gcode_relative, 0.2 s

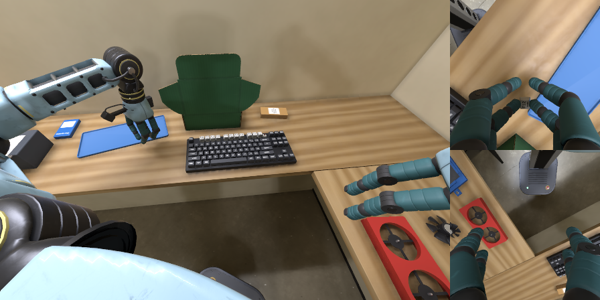R 284 -151 1255, 0 0 -100, 0 100 0, 112, tips 19 -66 131, 19 66 131, -19 66 131, -19 -66 131. L 377 436 1071, -12 4 -99, 25 97 1, 9, tips 19 13 131, 19 -13 131, -19 -14 131, -19 14 131. Base. Camera 122 33 1476, 58 27 -77, 42 -91 0

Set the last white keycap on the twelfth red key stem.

T2 G91 G1 X8.5 Y-35.1 Z-0.8 A-1.1 B-1.8 C-15.9 S9.9
